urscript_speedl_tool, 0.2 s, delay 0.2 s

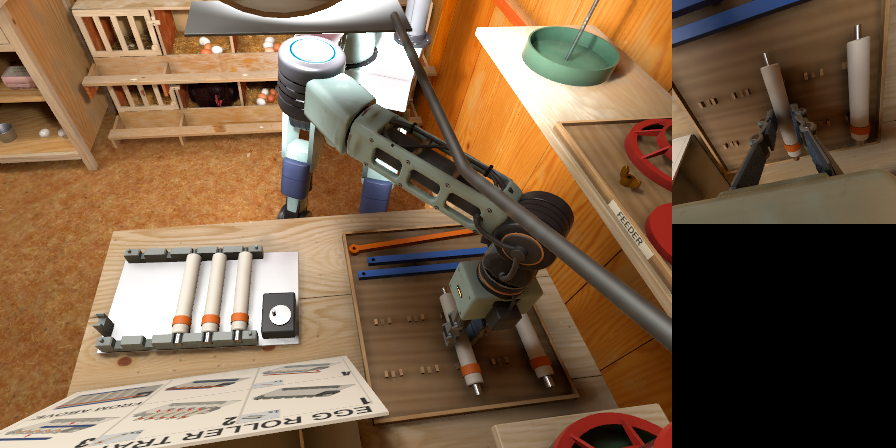R 230 621 269, 0 100 0, 99 0 12, 24. Base. Camera 662, 3 78 62, 100 -4 0

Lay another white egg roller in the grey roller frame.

speedl(in_tool([0.063, -0.115, -0.103, 0.00, 0.00, 0.00]), a=5)
rq_move(219)
set_base([0.000, 0.000, 0.00])
